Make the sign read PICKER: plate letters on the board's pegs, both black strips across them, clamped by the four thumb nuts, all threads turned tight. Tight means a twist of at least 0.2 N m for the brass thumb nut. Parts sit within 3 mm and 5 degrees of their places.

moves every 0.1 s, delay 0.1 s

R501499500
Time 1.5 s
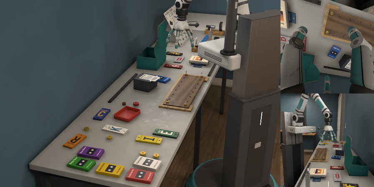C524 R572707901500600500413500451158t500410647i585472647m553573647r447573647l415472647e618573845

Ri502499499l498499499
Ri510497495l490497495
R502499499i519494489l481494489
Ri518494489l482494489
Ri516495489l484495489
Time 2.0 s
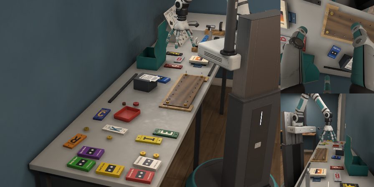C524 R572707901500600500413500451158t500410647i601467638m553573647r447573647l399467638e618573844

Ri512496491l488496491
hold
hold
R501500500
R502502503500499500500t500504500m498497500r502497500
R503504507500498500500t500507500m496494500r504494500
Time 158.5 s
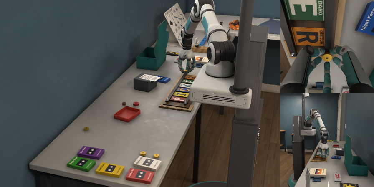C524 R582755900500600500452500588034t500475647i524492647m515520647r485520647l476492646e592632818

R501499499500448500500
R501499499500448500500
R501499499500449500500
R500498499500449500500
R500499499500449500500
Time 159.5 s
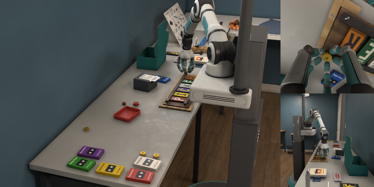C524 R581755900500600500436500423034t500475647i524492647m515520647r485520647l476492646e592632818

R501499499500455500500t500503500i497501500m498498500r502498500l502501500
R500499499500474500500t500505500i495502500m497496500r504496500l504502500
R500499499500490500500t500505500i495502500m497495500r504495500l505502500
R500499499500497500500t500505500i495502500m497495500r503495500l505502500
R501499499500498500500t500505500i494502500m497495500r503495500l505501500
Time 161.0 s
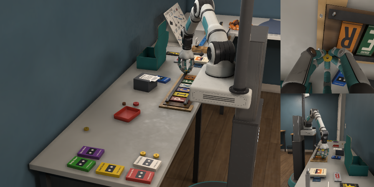C524 R582755900501600500402501480020t500482647i517494647m510515647r490514647l484494646e592632818

R500498499500552500500
R500498498500551500500
R500498498500551501500
R500498499501552501500t500514492m491483490
R500498499501552500500
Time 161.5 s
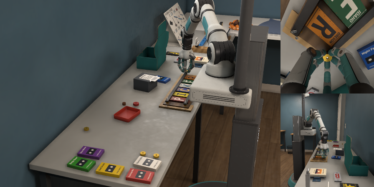C524 R582755900500600500428500570020t500482647i517494647m510516647r490514647l483494646e593632818

R500498499500552500500
R500498499500552500500
R500498499500552500500
R500498499501552500500
R500498499501552500500
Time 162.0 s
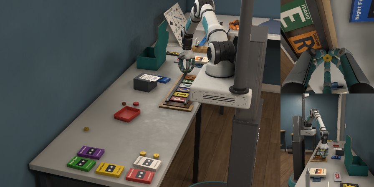C524 R582755900501600500518500598020t500482647i517494647m510516647r490514647l484494646e592632818

R500498499500551500500
R500498499500551500500
R500498499501552500500m491482489r510483489l516506490
R500498499501552500500
R500498500500552500500
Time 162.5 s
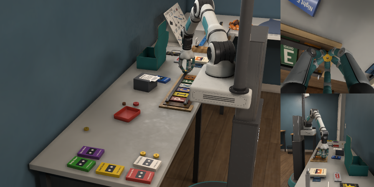C524 R582755900501600500592499540020t500482647i517494647m511516647r490514647l484495646e592632818

R500498500500552500500
R500498499501552500500
R500498499501552500500
R501498500501552500500t500511494i485505491m493485491r508486491l513505492
R501498500500551500500t500504498i494502497m497494497r503495497l505502497
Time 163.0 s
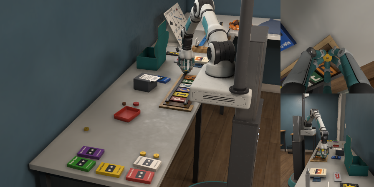C524 R582755900501600500578500438020t500482647i517494647m511516647r490514647l483495646e592632818

R501498499500550500500t500499500i501500500m500501500r500501500l499500500
R501498499500534500500
R501499499501514500500m500501500r500500499
Rt500500499i501500499m500500499r499500499l500500499
R500499499500500500500t500498499i503499499m502502499r498501499l498499499
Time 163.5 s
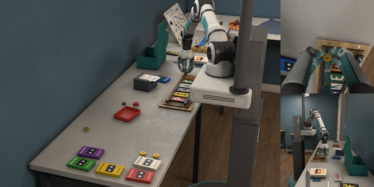C524 R582755900500600500538500408025t500480647i519494647m511517647r489517647l481494647e592632818

Rt500494500i506498500m503504500r496504500l495498500
Ri504499500m503503500r496505499l494498500
R501499498500495500500t500497500r497503500l496498501
R501499498500482501500r499501500
R501498499500468501500
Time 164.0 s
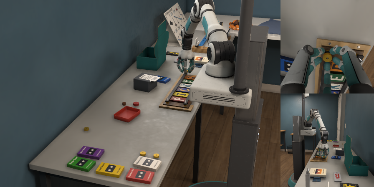C524 R582755900500600500544500410035t500474647i523493646m514520647r485521646l476492646e593632818

R500498499500457500500
R500499499500451500500
R500499499500449500500
R501499499500449500500
R501499499500449500500
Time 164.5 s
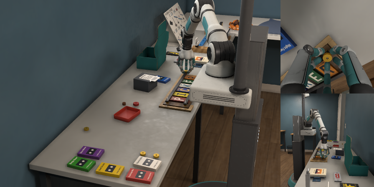C524 R582755900500600500597500475035t500475646i523493646m515521647r485521647l476492647e592632818

R501499499500448500500
R500499499500448501500
R500498498500449501500
R501498498500449500500
R501499499500448500500
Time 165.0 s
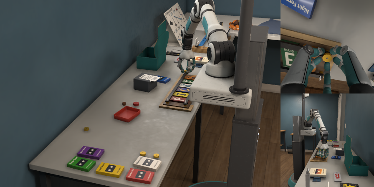C524 R582755900500600500568500573035t500475646i523493646m515521647r485521647l476492647e593632818

R500499499500448500500
R500499499501449500500
R500499499501449500500
R500499499500448500500
R500499499500448500500
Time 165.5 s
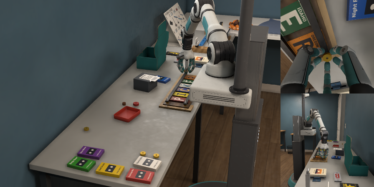C524 R582755900500600500487500599035t500475646i523493646m515521647r485521647l476492647e592632818

R501499499500449500500
R501498499500449500500
R501498499500448500500
R500499499500448500500
R500499499500449500500
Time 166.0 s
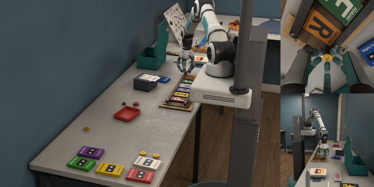C524 R582755900500600500410500545035t500475646i523493646m515521647r485521647l476492647e593632818

R500499499500449500500
R501498499500449500500
R501499499500448500500
R500499499501448500500
R500499498500449500500
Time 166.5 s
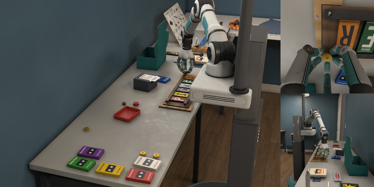C524 R582755900500600500418500443035t500475646i523493646m515521647r485521647l476492647e592632818

R500498498500449500500
R501499499500448501500
R501499499500456501500t500502500i498500500m498497500r502498500l503501500
R501499499500476500500t500505500i496501500m497495500r503496500l505502500
R500498499501492500500i496501500r503496500l505502500
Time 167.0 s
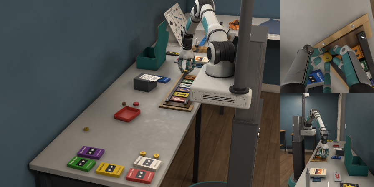C524 R582755900500600499482499402032t500476646i523493646m514520647r486520647l477492647e593632818

R500498499501497500500t500505500i495502500m497495500r503496500l505502500
R500499499500498500500t500505500i495502500m496495500r503496500l506502500
R500499499500499500500t500505500i495502500m499499499r503496500l506502500
R500499499500507500500t500501500i498500500m498497499r501499500l502501499
R501500499500527500500t500504497i492502496m494491495r504494496l508503495
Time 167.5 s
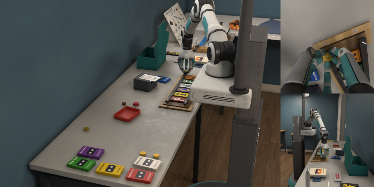C524 R582755900500600500486500401023t500481647i519494648m512517648r489516648l482494648e593632818

R501500498500544500500t500508495i487504492m490486491r507489492l513504492
R500500499500551500500t500510494i485505491m488485490r508487491l516504491
R500499499500552500500t500512494i484506490m487485489r509486491l518505490
R500499499500552500500t500513493i482506489m486484488r510486490l519506489
R500499499500552500500
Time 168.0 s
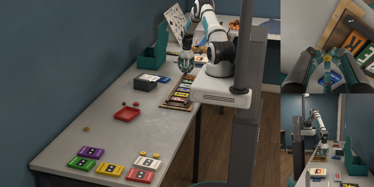C524 R582755900500600500416500445020t500482646i517494646m512514647r490514646l483494647e593632818

R500498499500552500500
R500499499500552500500l518507489
R500499499500552500500
R500498499500551500500
R500498499500551500500
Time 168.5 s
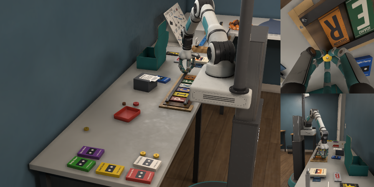C524 R582755900500600500408500539020t500482646i517494646m512514647r490514646l483494647e593632818

R500499499500552500500
R500499499500552500500m486485489
R500498499500552500500
R500499499500552500500
R500499499500552500500
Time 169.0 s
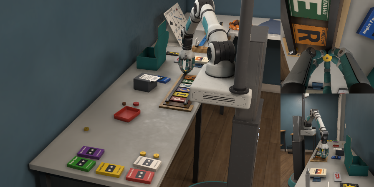C524 R582755900500600499481501598020t500482646i517494646m512514647r490514646l483494647e593632818

R500498499501552500500
R500498499501552500500
R500499499500551500500
R500499499500551500500
R500498499500552500500
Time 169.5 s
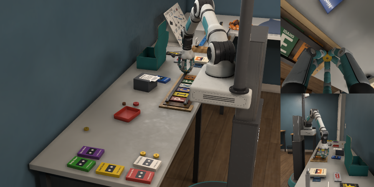C524 R582755900500600500571500571020t500482646i517495646m511514647r490515646l483494647e592632818

R500498499500552500500m485485489
R500499499500552500500
R500499499500552500500
R501499499500552500500
R501499499501552500500
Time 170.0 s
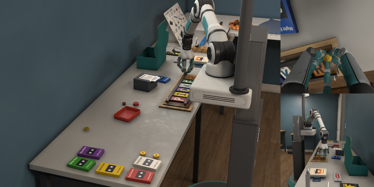C524 R582755900500600499598500480020t500483646i517495646m511515647r490515646l483494647e593632818

R500499499501552500500t500509495i487504493m489489492r508489493l514506492
R500498499500551500500t500503499i495501498m496496498r503496498l505502498
R500499499500549500500t500499500i501500500m500501500r500501500l499500500
R500499499500532500500
R501499499500512500500t500499499m500500499r500500499
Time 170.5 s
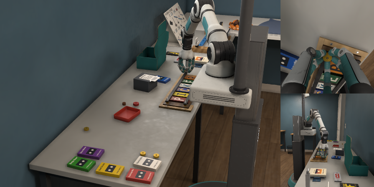C524 R582755900500600500543500410023t500481647i519494647m512516648r489516647l481494647e592632818

Ri500500499m500500499r499500499l499499499
Rt500497500i503499500m501502500r498502500l497499500
Rt500494501i506498500m503505500r496504500l494498500
R500499498500494500500i504498500m503505499l496498500
R500499498501481500500t500497500m501503499r498502500l498499500
